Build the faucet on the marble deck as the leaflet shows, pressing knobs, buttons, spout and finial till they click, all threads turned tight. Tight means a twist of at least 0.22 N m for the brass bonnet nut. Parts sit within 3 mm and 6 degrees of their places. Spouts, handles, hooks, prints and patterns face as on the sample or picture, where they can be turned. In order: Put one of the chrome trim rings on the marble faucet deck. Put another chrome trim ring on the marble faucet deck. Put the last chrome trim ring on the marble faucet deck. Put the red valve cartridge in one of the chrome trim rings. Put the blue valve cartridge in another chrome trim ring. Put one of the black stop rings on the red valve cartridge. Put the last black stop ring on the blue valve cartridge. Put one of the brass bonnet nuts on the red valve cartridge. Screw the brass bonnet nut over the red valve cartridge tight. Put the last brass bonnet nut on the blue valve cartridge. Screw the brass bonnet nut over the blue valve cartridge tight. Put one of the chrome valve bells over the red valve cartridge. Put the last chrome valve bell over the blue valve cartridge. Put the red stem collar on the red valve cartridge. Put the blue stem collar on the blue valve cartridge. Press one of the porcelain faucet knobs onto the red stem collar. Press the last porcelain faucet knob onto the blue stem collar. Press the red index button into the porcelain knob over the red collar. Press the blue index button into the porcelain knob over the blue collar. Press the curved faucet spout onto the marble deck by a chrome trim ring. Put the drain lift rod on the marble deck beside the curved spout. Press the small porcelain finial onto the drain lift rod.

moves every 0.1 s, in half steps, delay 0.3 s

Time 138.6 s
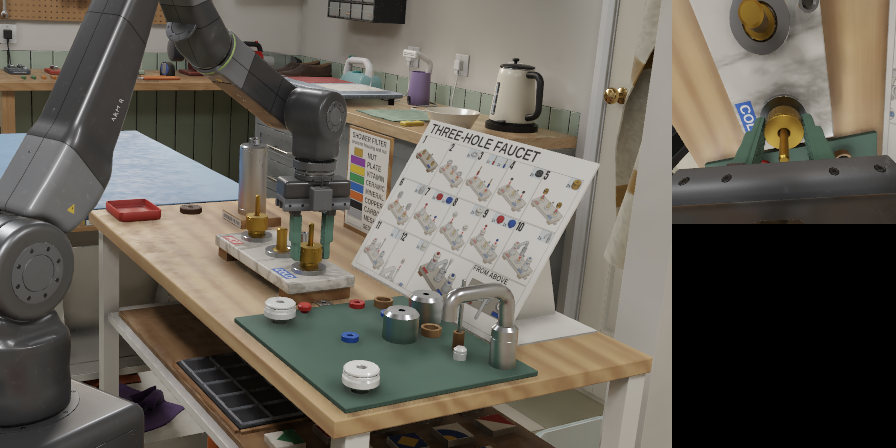C514 R493609614500600500593500536039e438495563

hold
R497486499
R497462499
R510440492500494500500
R529426481500482500500
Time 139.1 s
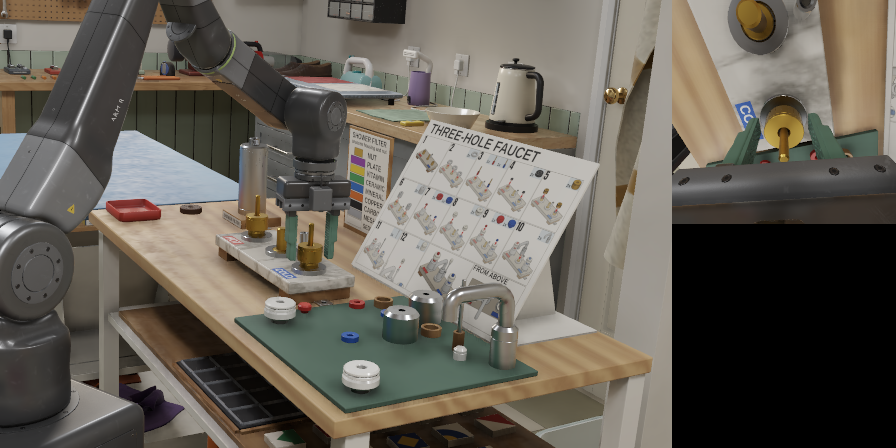C514 R493609614500600500594500535053e438495563

R544436470500462500504
R553462465500438500500
R555486464500422500508
R553498465500416500500
R551502466500416500505
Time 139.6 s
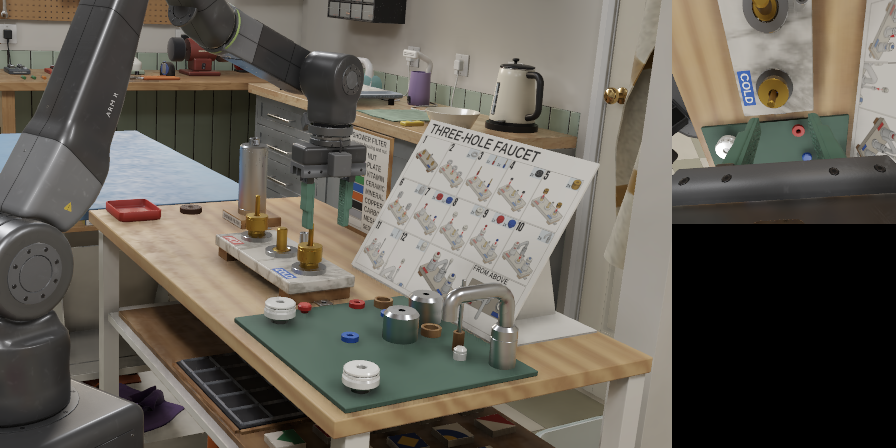C514 R500593609500600500584500554053e437492557

R549506466500416500500
R549510466499418498500
R549512466499418498500
R551516466500416500500
R554520462500416500500
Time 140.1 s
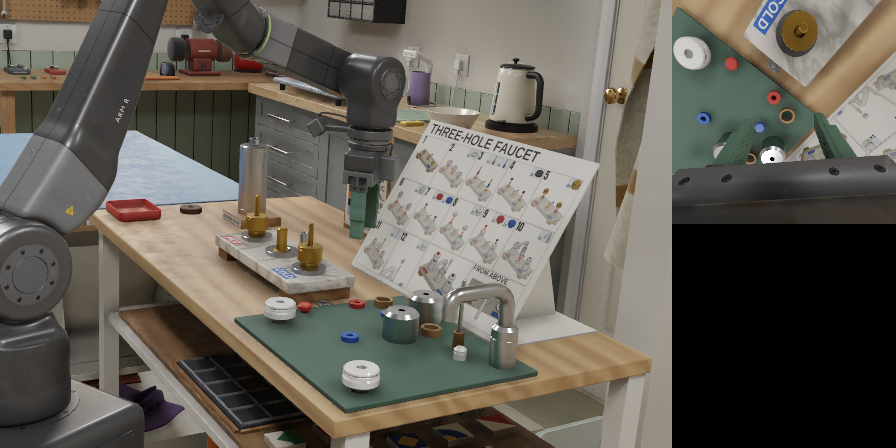C514 R515594600500600500522500598066e444494555

R559528458500422500503
R567538456499432498500
R558544461499452498500
R538542475500478500500
R517530487500494500500
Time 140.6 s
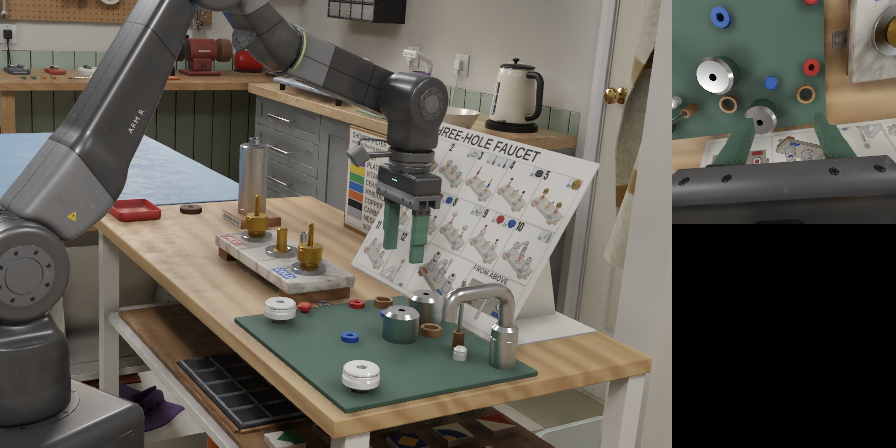C514 R530600590499600500449500586066e455499554

R504512494
R499500498
hold
hold
hold
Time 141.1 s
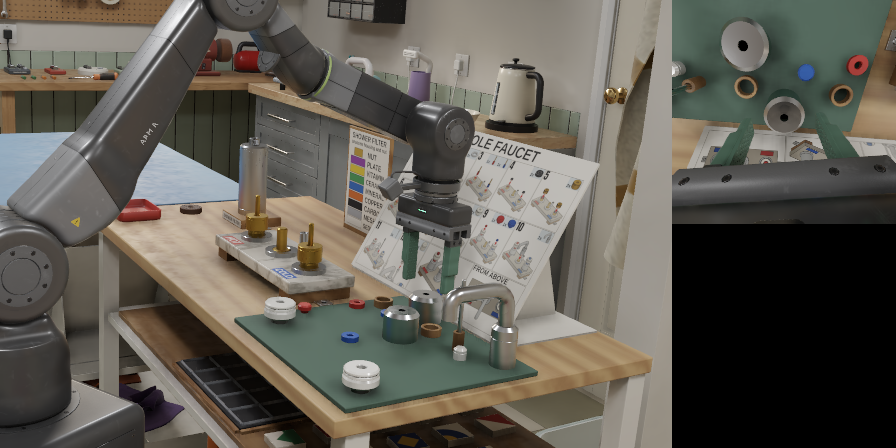C514 R538608585500600500436500577069e463504554

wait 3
R496498500
hold
R496496501
hold
hold
R499516498
R499532498
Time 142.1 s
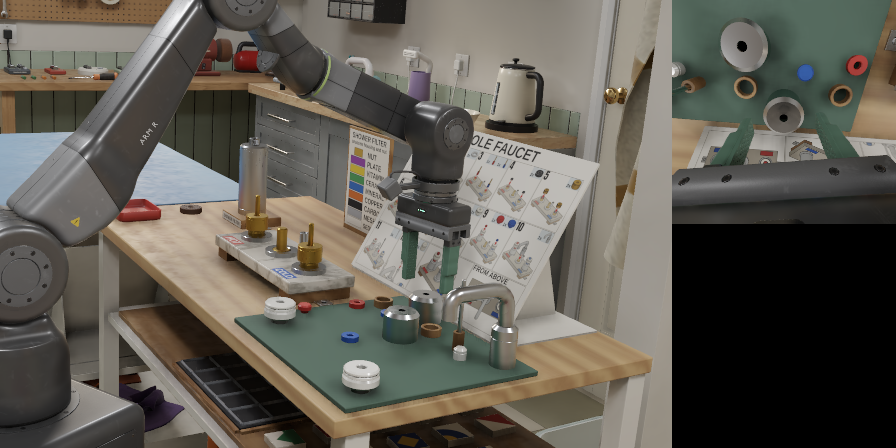C514 R538608585500600500436500577069e463504554

R499538498
R497532499
R497526499
R498520501
R498512501
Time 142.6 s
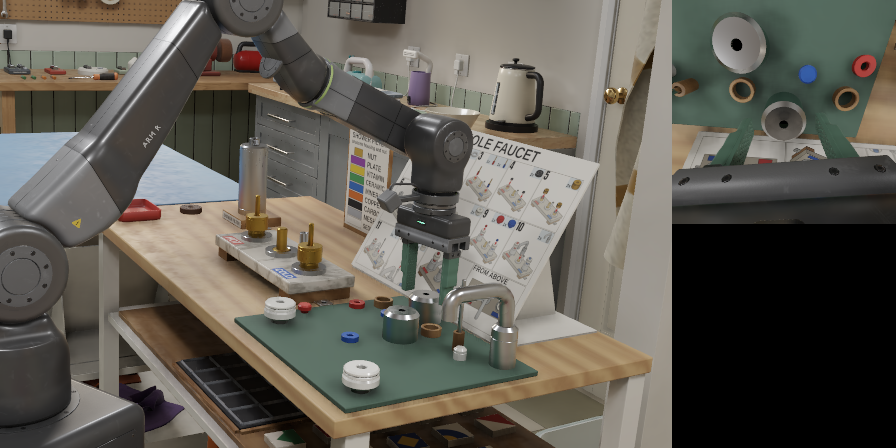C514 R538614585500600500436500577069e465506556

hold
hold
R497496499500500500460
R497498499500500500460
R497498499499500498460
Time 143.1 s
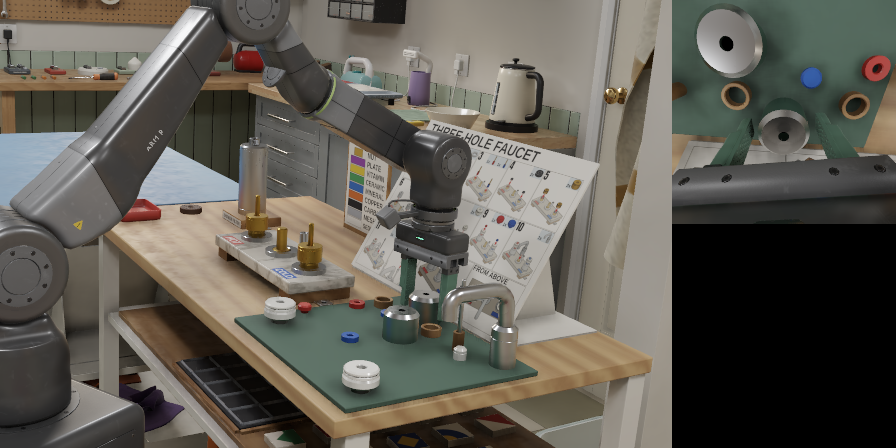C514 R538619585500600500436500577069e467508557

R497498499499500498460
R497498499500500500490
R497498499500500500490
R498494501500500500490
R492480507
R482462515
R462452536
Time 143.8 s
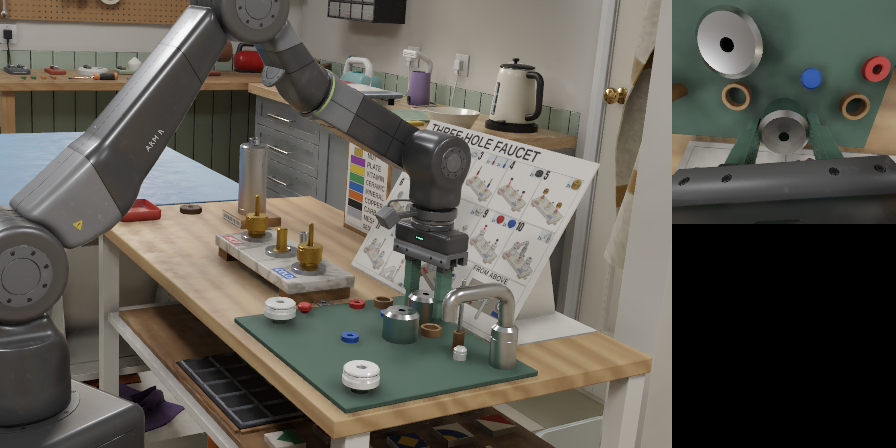C514 R538619585500600499436500577050e467508557

R443452553500502500500
R435454565500504500500
R433458566500506500500
R433462566500506500500
R432462568502506499500
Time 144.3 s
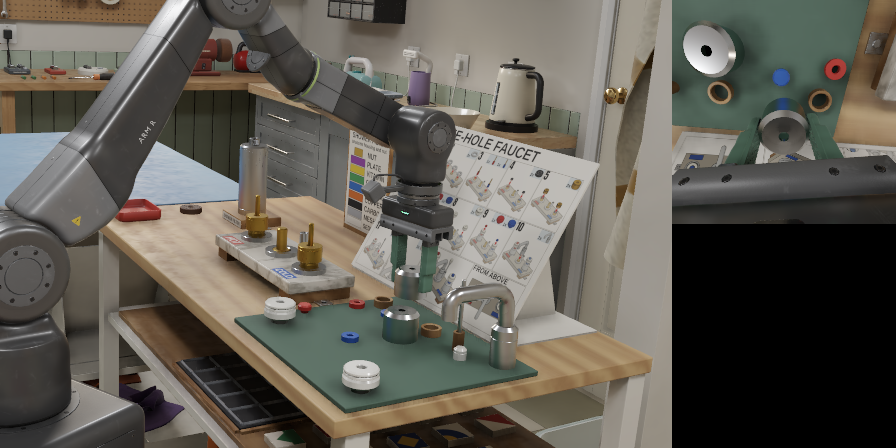C514 R531610593500600499437500577050e459503558

R430464569503506501500
R430466569501506502500
R430470569500506500500
R430470569500506500500
R430470569500506500500
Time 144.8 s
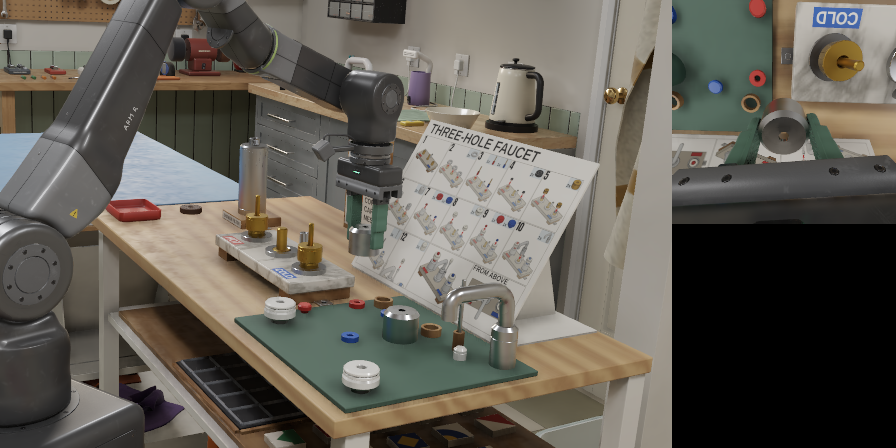C514 R513599611500600500441500581050e447498562

R432472568500506500500
R430474569501506502500
R430476569503506501500
R430478569502506499500
R428482570500504500500
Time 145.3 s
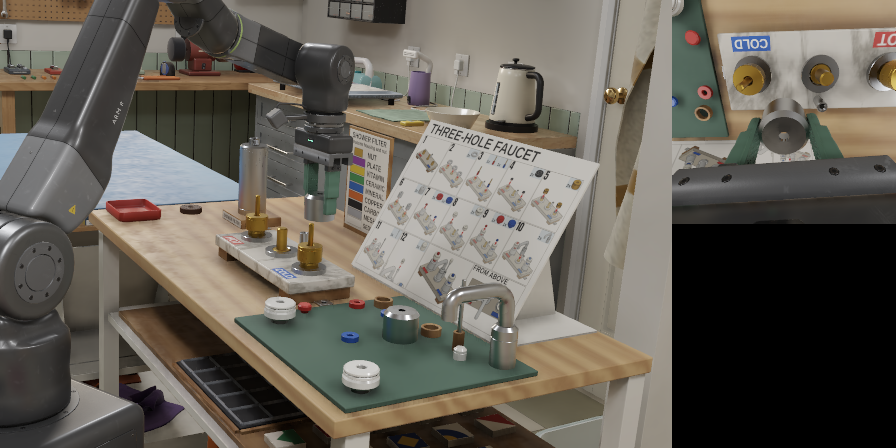C514 R494592631500600499446501584050e436497568

R431486571501504502500
R435492565
R452502548
R468512529
R485508512
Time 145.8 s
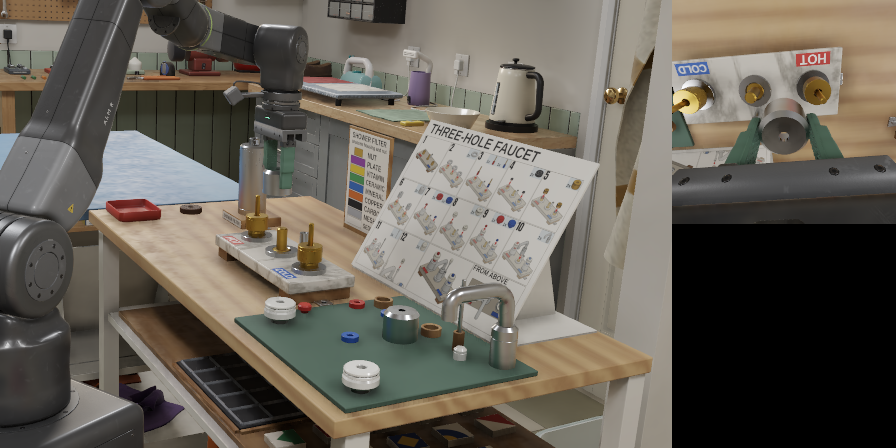C514 R475587650500600499450501587050e428500576

hold
hold
hold
hold
R501498497
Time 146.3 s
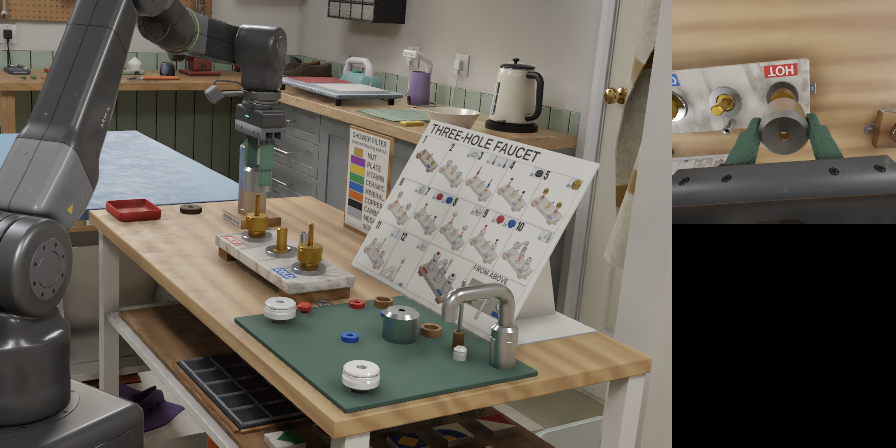C514 R467588658500600500450500587050e425503580

R503500497
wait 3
R499500498
R499506498
R499516498
R499524498
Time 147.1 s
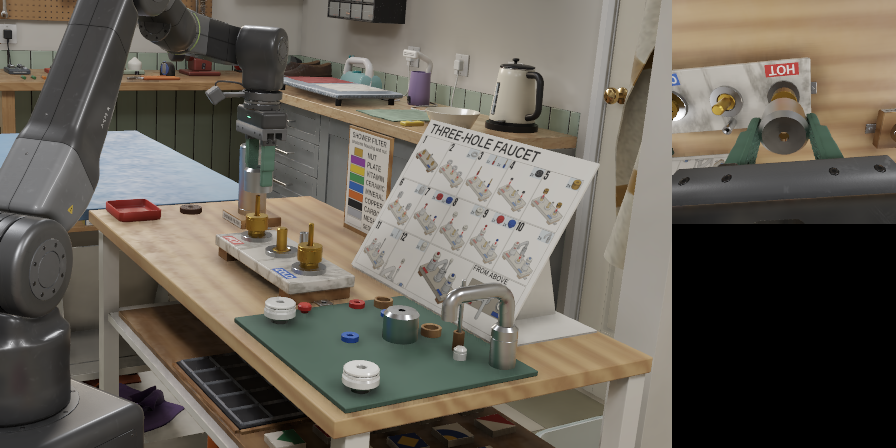C514 R468588658500600500450500587050e426503580

R499532498
R499538496
R501544497
R501548497
R499544498
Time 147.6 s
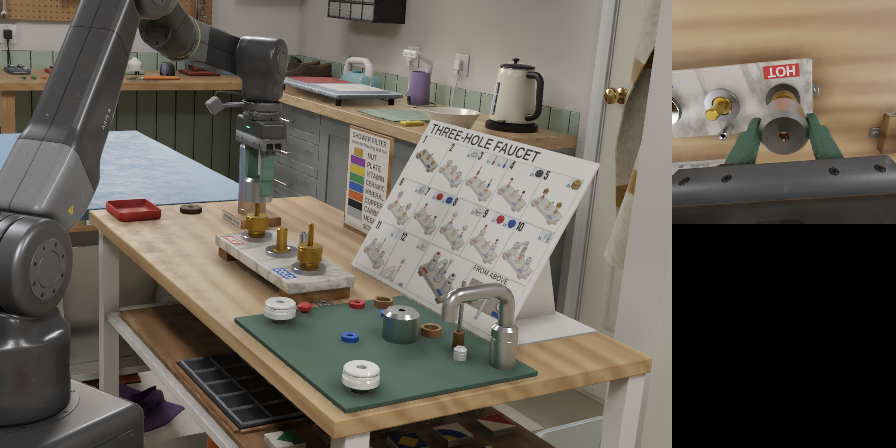C514 R468594658500600500450500587050e426504582

R499534498
R499526496
R499520498
hold
R499500498
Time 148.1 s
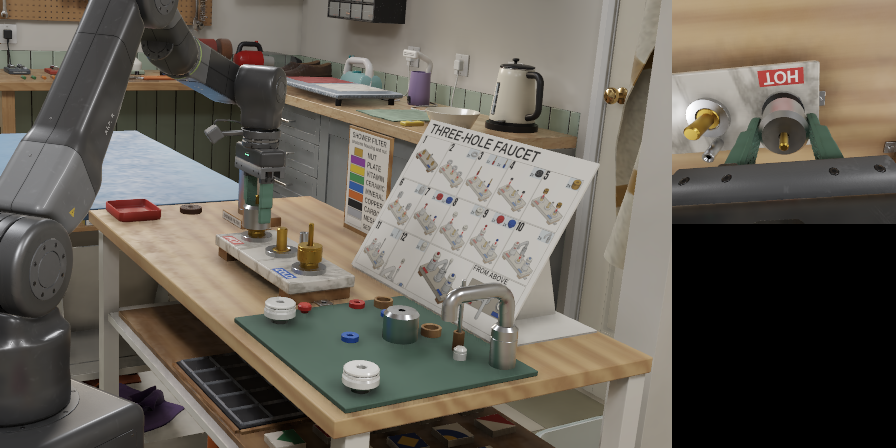C514 R468606658500600500450500587050e427507585

hold
hold
R501500497500500500515
hold
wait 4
R499484498
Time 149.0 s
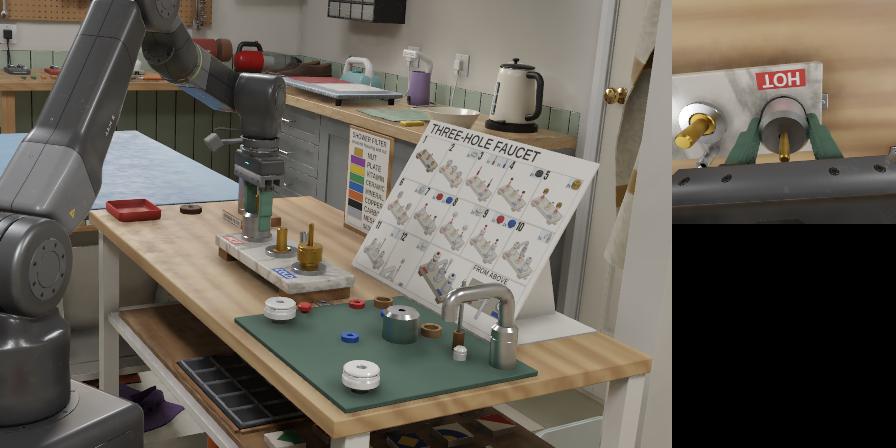C514 R468609658500600500450500587051e428508586

R499460498
R503432492
R510410481
R522408462
R537424439
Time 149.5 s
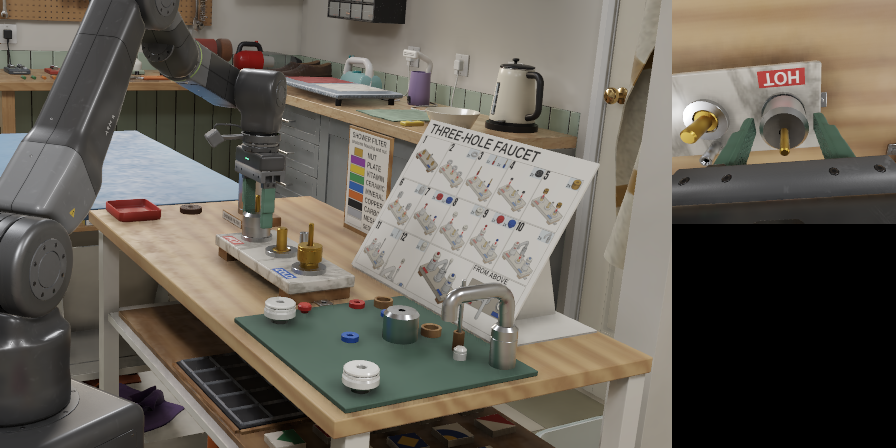C514 R468605658500600500450500587065e427507585

R551446421
R559464412
R559482407
R558494405499500498500
R560502405499500498503
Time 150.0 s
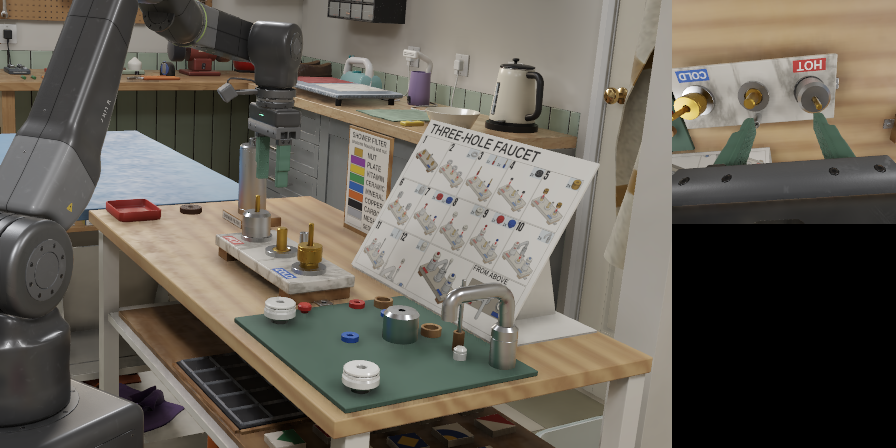C514 R476585646500600500450500587065e428497572

R561508407
R559514407
R559518407
R559522407
R557524408
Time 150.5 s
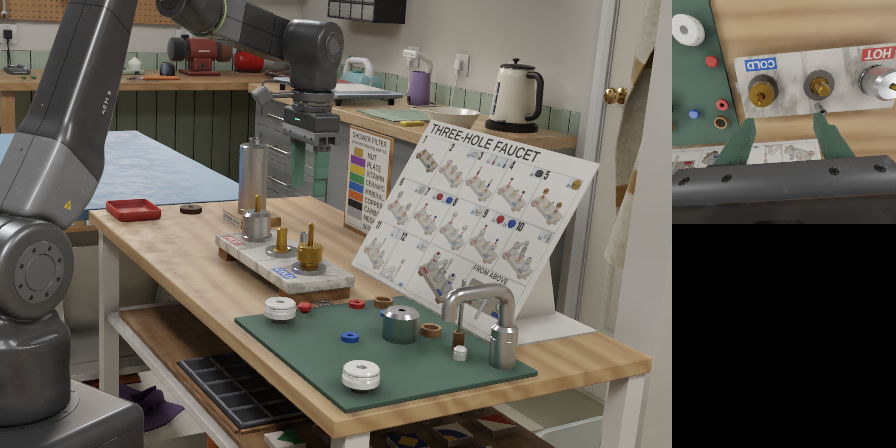C514 R492583620500600500450500587065e433491558

R555528409
R556532410
R557536412
R556538410
R553540414
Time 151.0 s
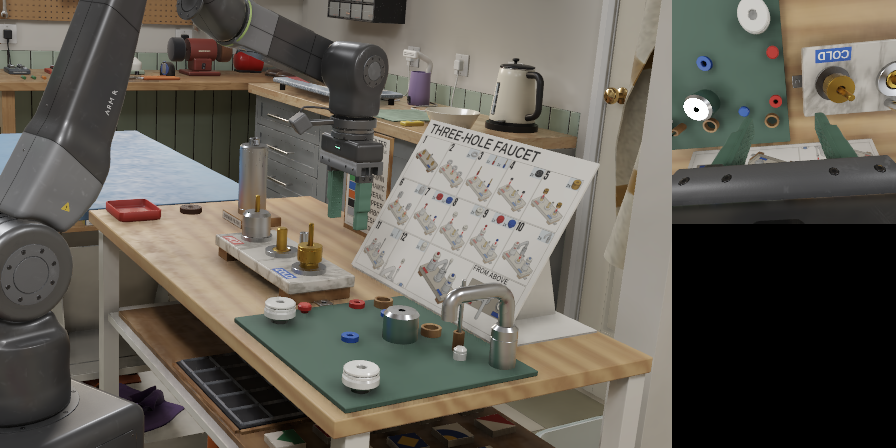C514 R508590595500600500450500587068e439490549

R552546416
R542546431
R527540453
R512526476
R503512490
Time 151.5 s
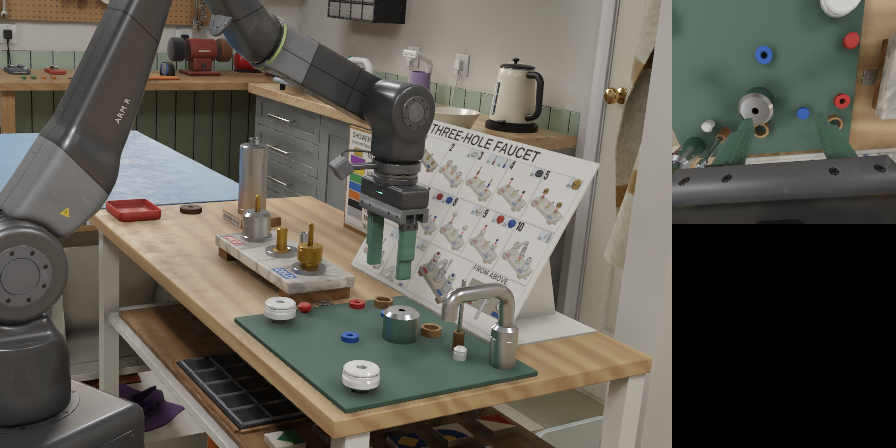C514 R524602572500600500450500587068e451493544

hold
hold
hold
hold
hold
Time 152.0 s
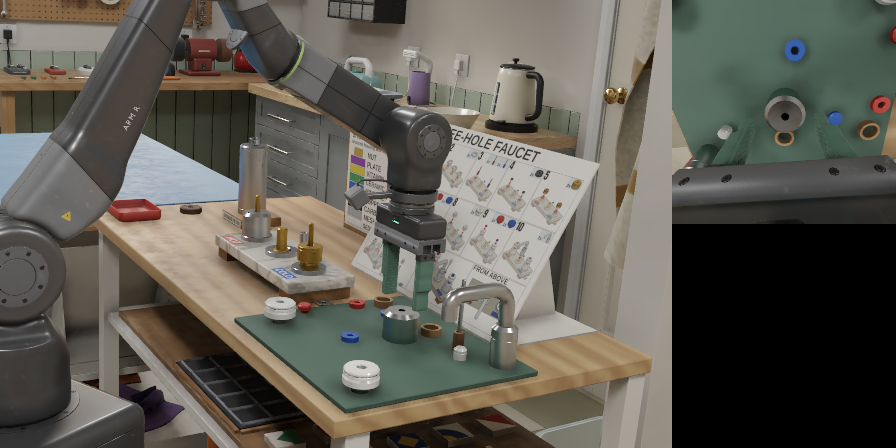C514 R528608565500600500450500587068e456495544

R496496501
hold
R496498501
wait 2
R497514497
R495530498
R496536500
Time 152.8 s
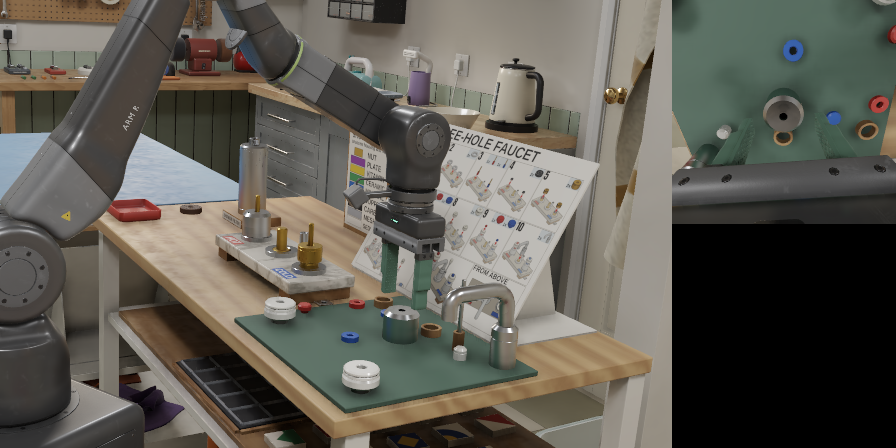C514 R528608565500600500450500587068e456495544

R497534499
R497530499
R497522499
hold
hold
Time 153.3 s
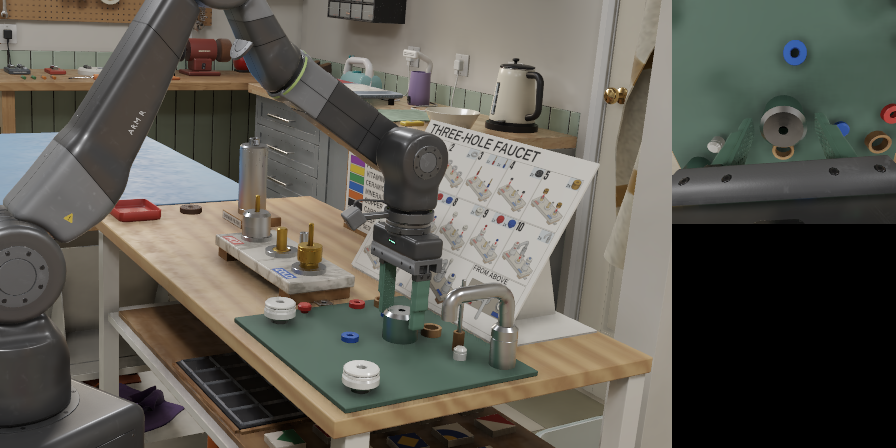C514 R527616565500600500450500587068e459498545

R497498499500500500460
R497498499500500500460
R498498501500500500460
R497498499500500500460
R497498499500500500460
R497498499500500500490
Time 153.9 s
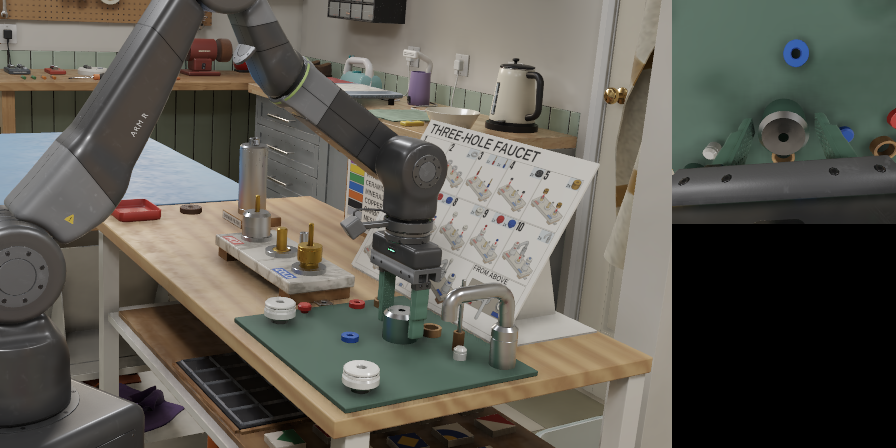C514 R527618565500600500450500587066e460499546

R498494501500500500490
R492476507500500500490
R485454516
R469438537
R456432559
R447434574
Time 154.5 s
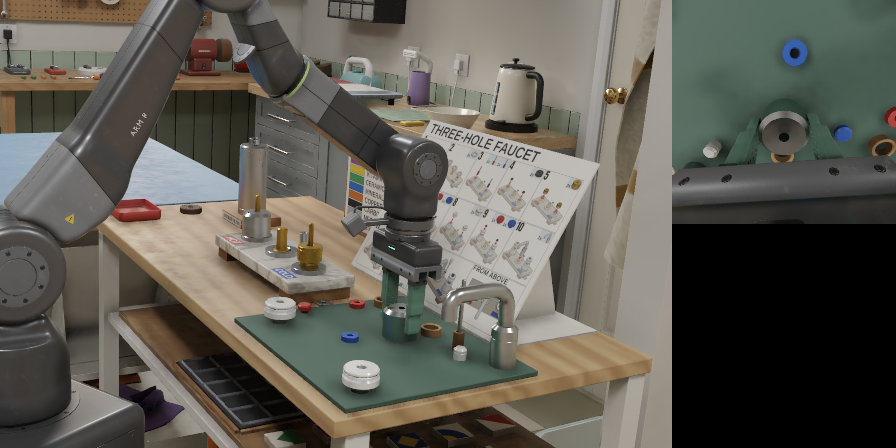C514 R527617566500600500450500587050e459498546

R443440577
R442444578
R440448578
R440452580
R440456580
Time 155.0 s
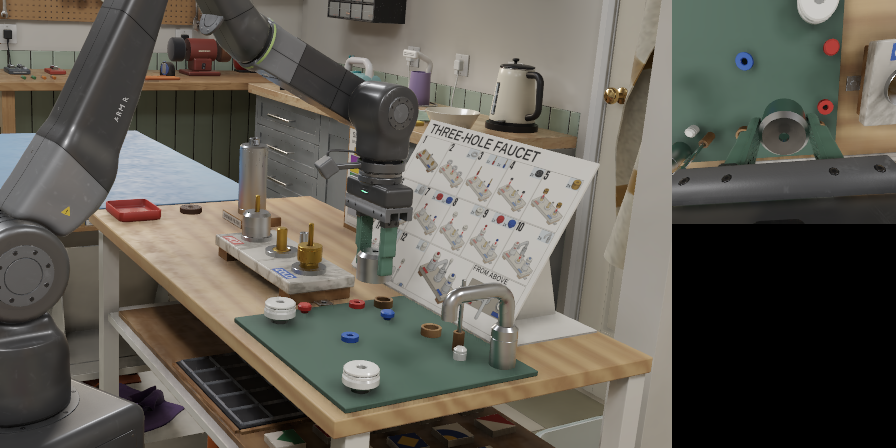C514 R516600582500600499450501587050e446492547

R439464581
R440472580
R452490561
R470508539
R487510516
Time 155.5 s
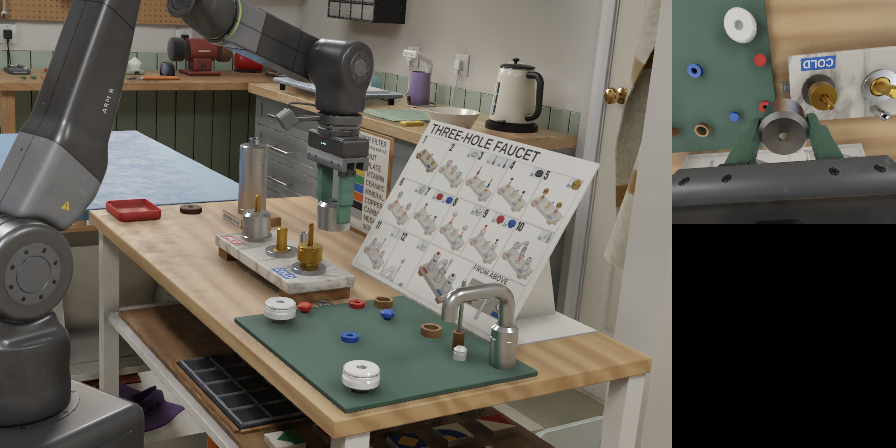C514 R500588604500600499450501587050e435489552

hold
hold
R499498498
hold
hold
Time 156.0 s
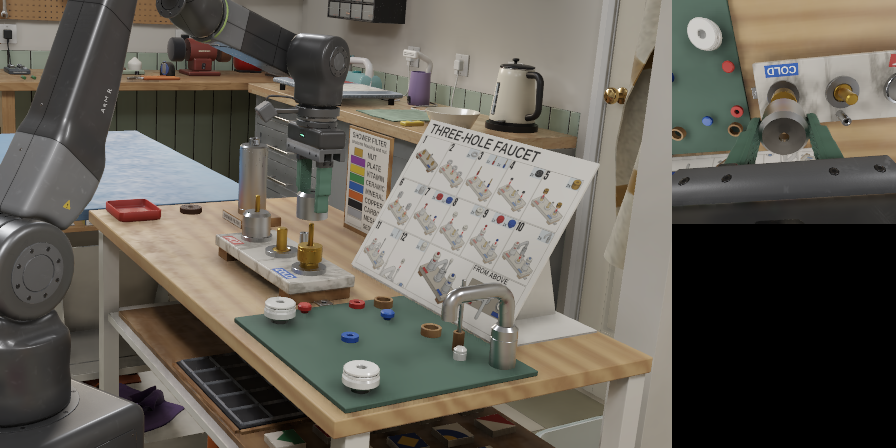C514 R493588614500600500450500587050e433490556

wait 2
R499500498
hold
R499498498
hold
R499500498
R499504498
R499512498
R497518497
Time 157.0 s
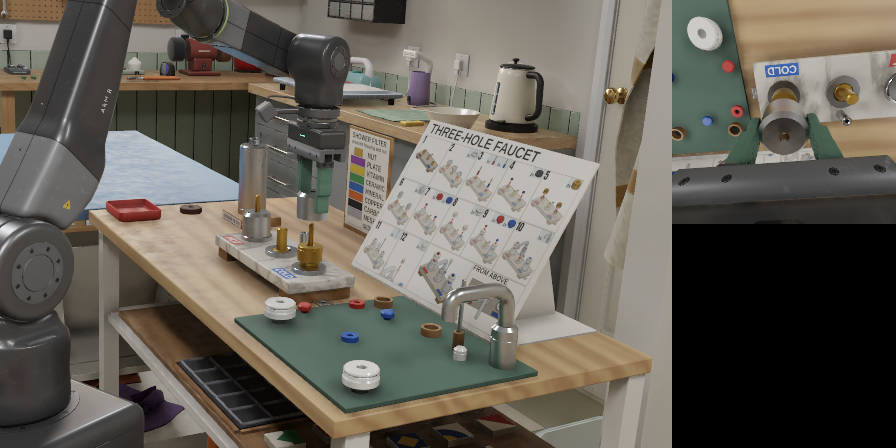C514 R493588614500600500450500587050e433490556

R497528497
R499536498
R500544500
R499550498
R497546499
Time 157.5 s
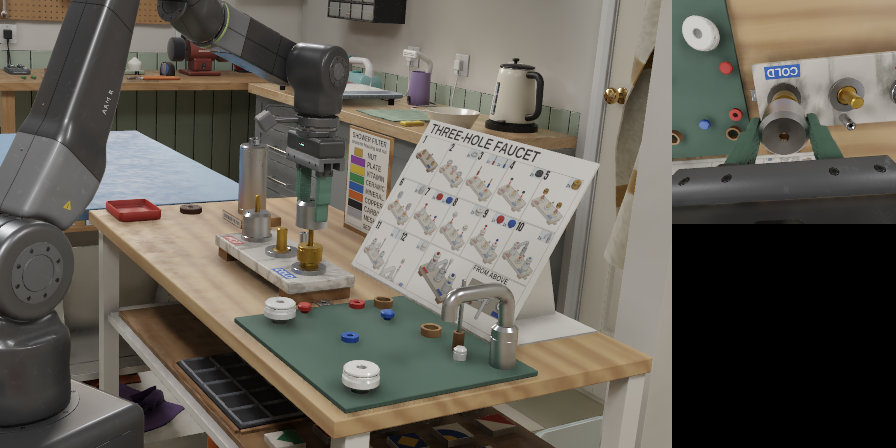C514 R493593614500600500450500587050e434491557

R497538499
R497530499
R499522498
R499514498
hold
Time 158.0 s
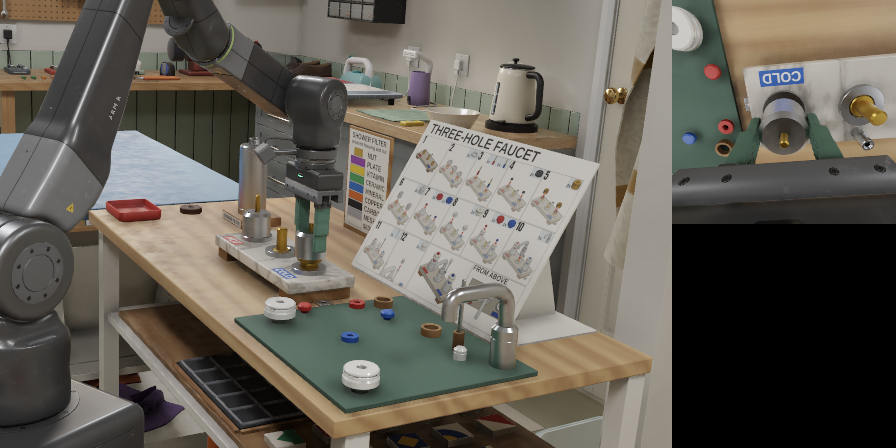C514 R493605614500600499450500587050e437494562

hold
R499502498500500500515
hold
hold
hold
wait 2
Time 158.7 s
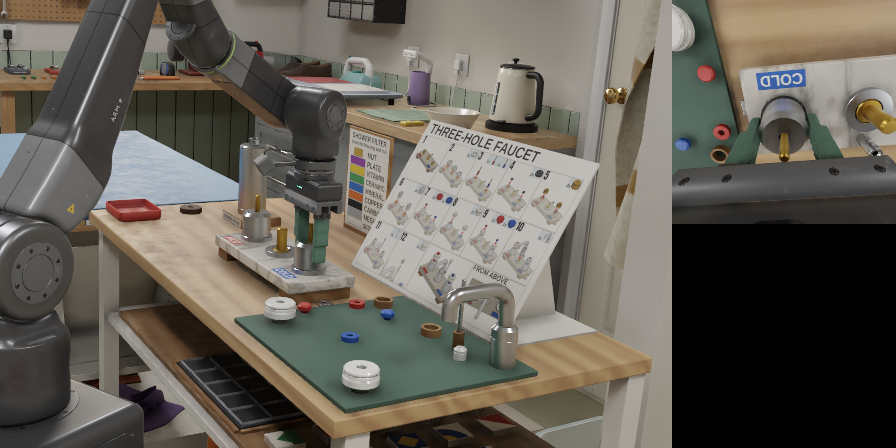C514 R493608614500600500450500587050e438495563

R497492499
R497472499
R501448497
R510422488
R526412477500502500478
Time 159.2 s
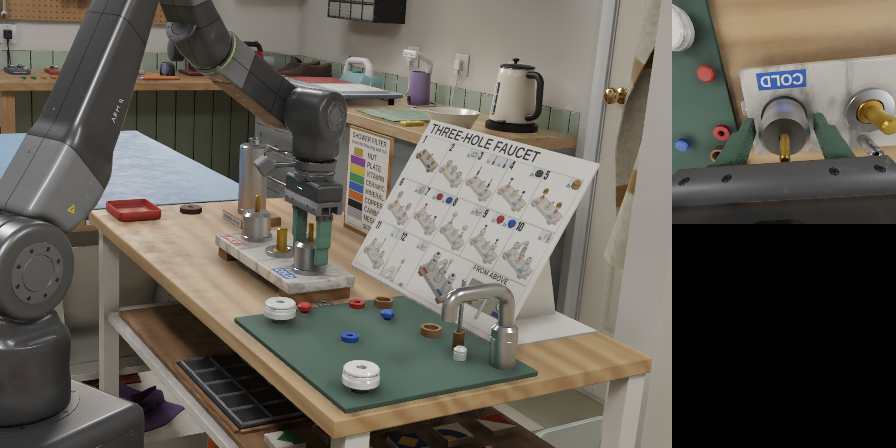C514 R493609614500600500450500587065e438495563

R548438456500508500500
R565480441500512500500
R567530440500510500500
R556568449500508500500
R537592462
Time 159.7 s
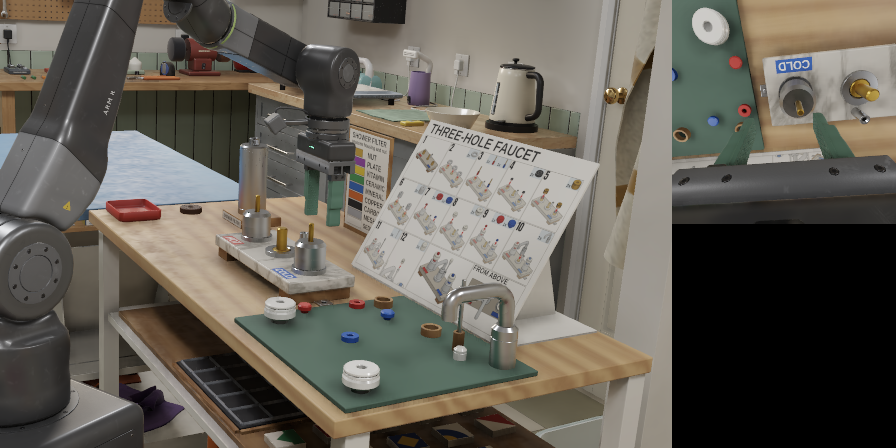C514 R499591608500600500453500588054e436491555

R523594476499502498500
R510578488
R502556495
R499528496
hold
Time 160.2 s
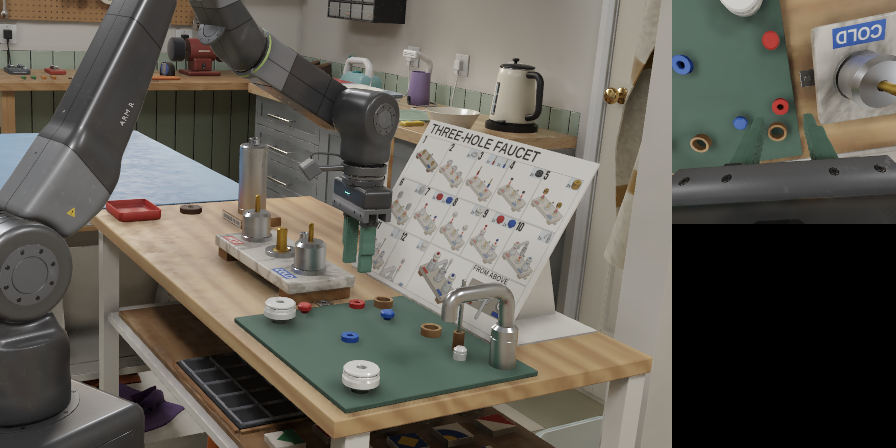C514 R512609597499600500458500591043e448497557

hold
hold
R498510501
R498520501
R498524501
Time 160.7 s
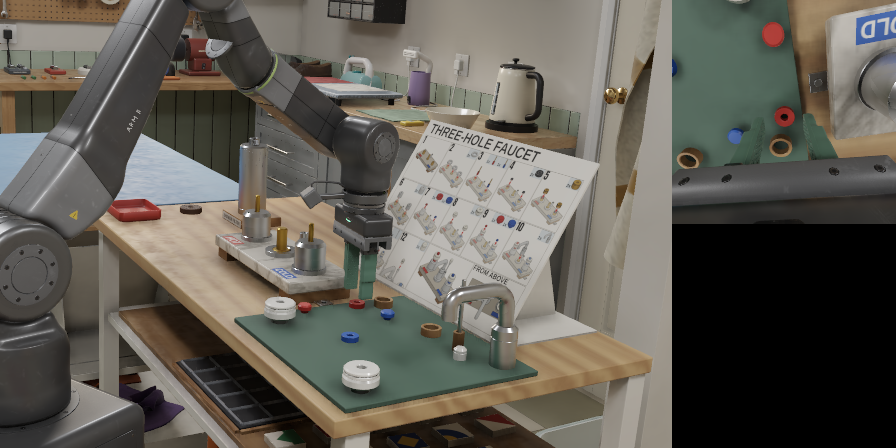C514 R513617596500600500458500591043e451499559

R498518501
R499510498
hold
hold
R498498501500500500460
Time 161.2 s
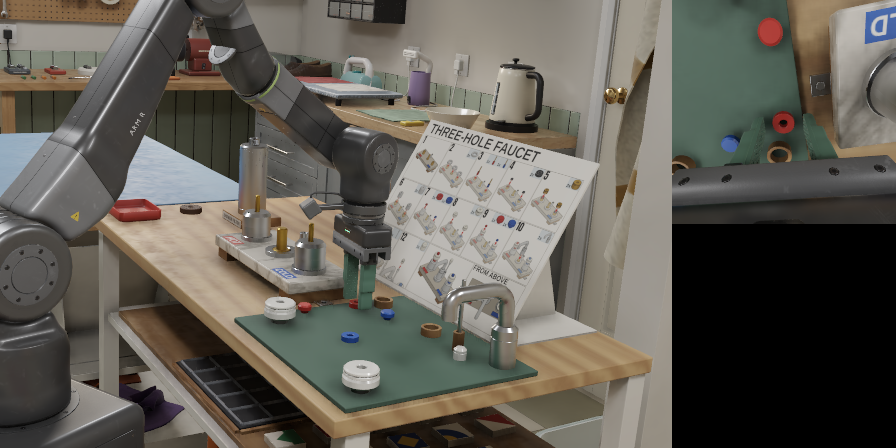C514 R513621596500600500458500591043e453501561

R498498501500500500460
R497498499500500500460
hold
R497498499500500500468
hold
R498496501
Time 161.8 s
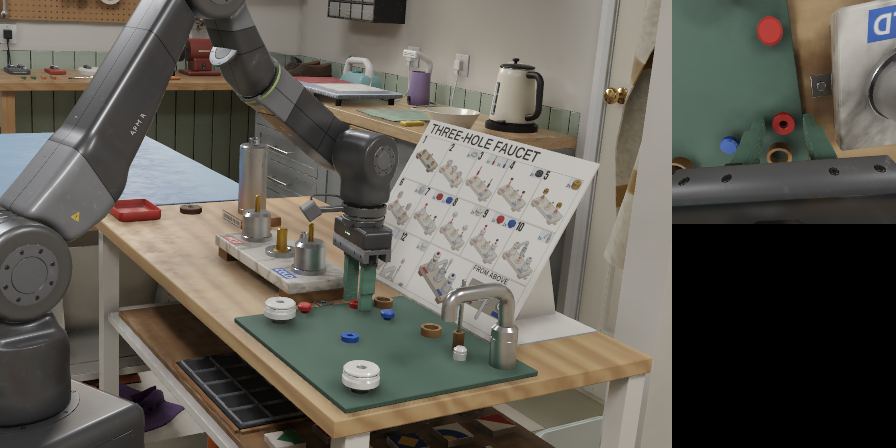C514 R513622596500600500458500591032e453501561

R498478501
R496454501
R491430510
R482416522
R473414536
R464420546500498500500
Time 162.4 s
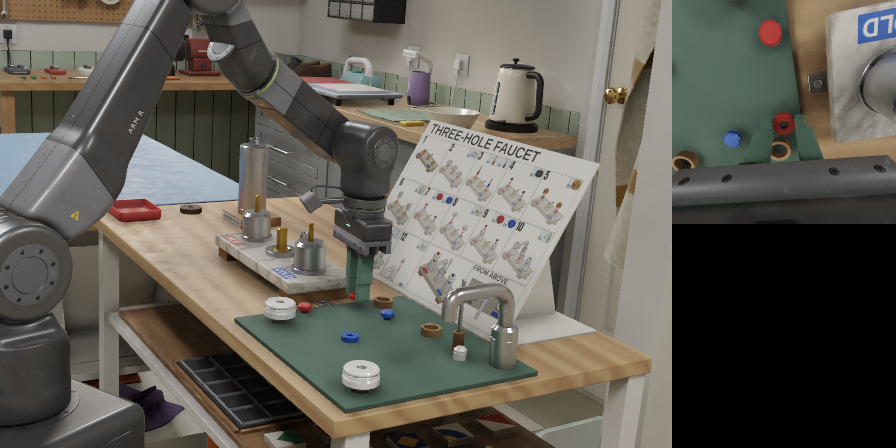C514 R512617597500600500458500591024e451499560

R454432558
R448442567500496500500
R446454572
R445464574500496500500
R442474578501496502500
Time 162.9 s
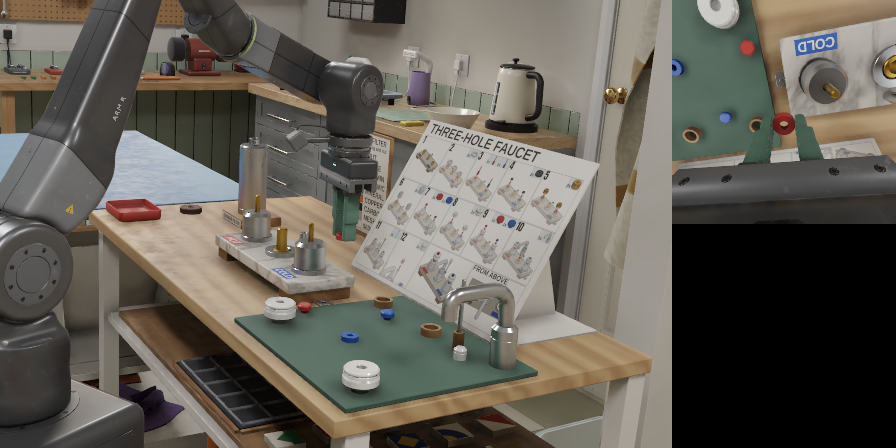C514 R505596607500600500457500591024e440493557

R440480578503496501500
R440486578502496499500
R440490578500496500500
R439500581500496500500
R440506580503496501500
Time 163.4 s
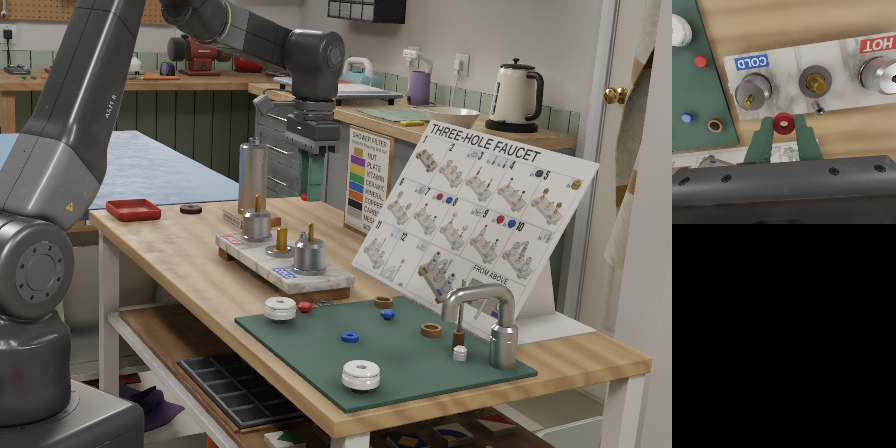C514 R489587628500600499454500589024e433494564

R441514576
R446520567500498500500
R461526549
R478526527
R492514512
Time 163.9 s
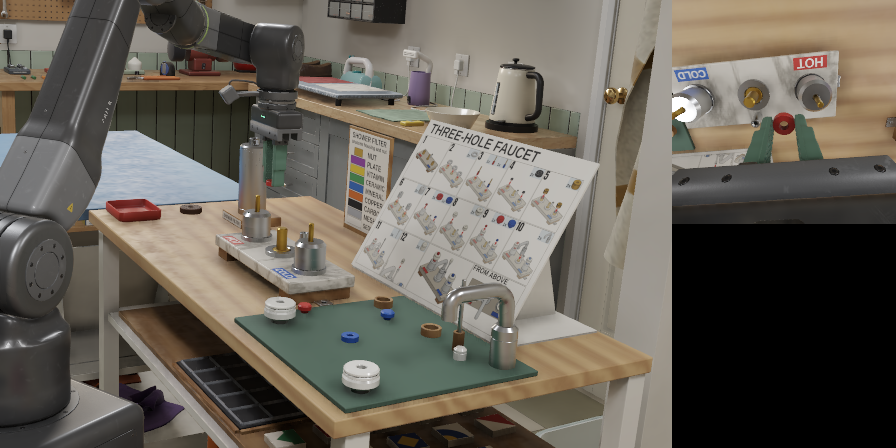C514 R473587650500600500451500587024e428500575

hold
hold
hold
hold
hold
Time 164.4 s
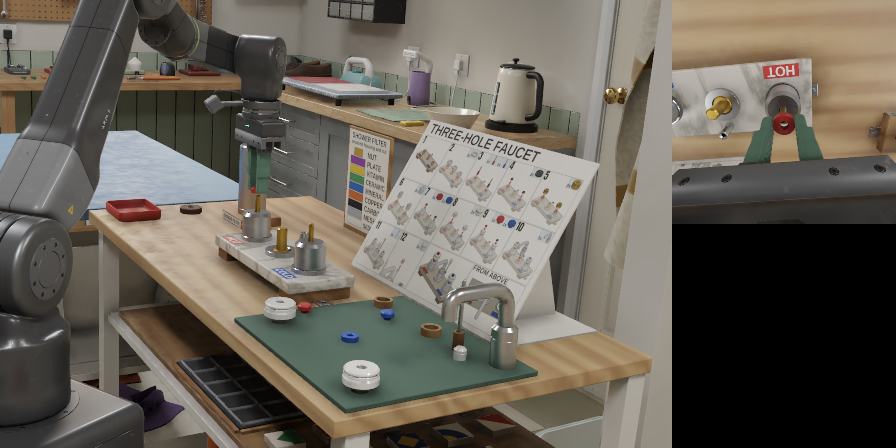C514 R468592658500600499451501587024e426504581

R500498496
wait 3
R502500499
R502504499
R501512497
R499518498
R499524498
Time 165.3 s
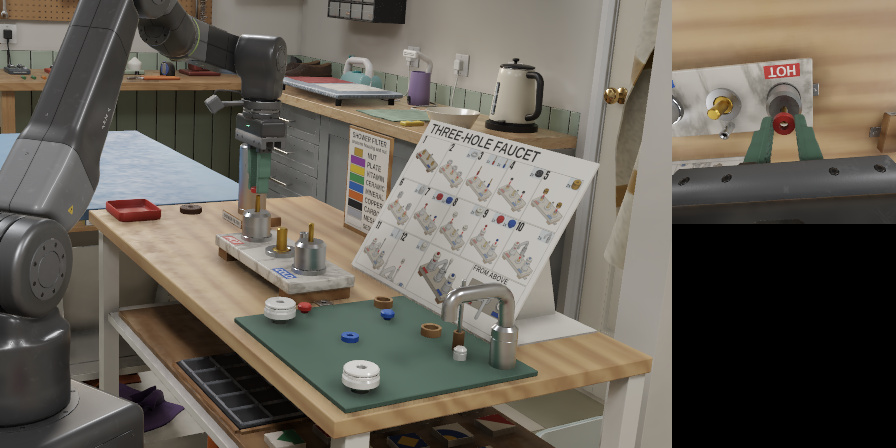C514 R468592658500600499451501587024e426504581

R501530497
R501530497
R501528497
R501524497
R499518498
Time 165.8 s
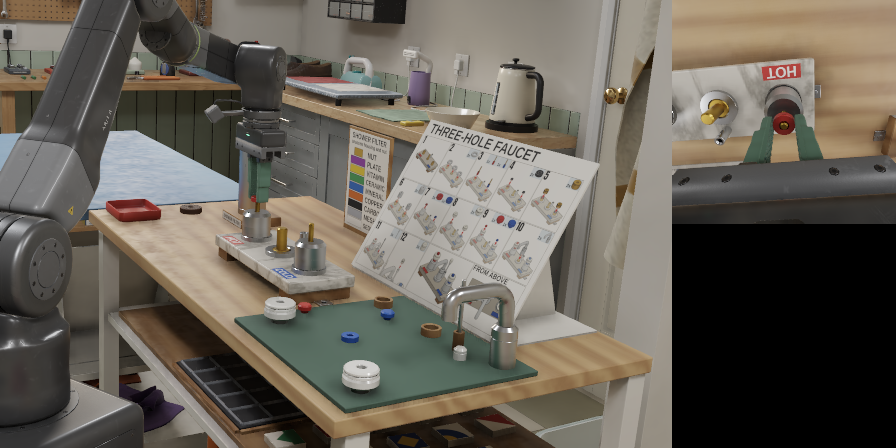C514 R468597658500600500451500587024e426505583

R499512498
hold
R501506497
R501502497
hold
hold
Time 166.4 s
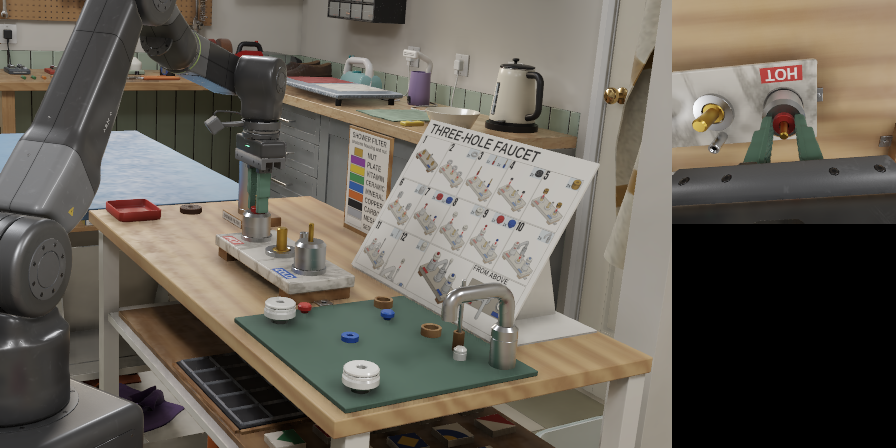C514 R468601658500600500451500587024e427506584

R501502497500500500514
hold
hold
hold
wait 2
R499486498
